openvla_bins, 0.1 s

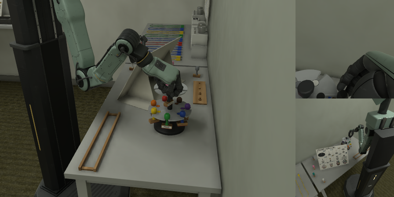R 83 -31 1128, 14 68 73, 92 18 -34, 17, tips 19 37 148, 31 73 150, 8 74 150, -13 52 67. Base. Camera 728, 0 -88 -47

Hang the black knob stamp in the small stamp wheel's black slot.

129 127 131 128 128 128 4 128 128 128 128 128 128 128 128 128 128 128 128 128 128 128
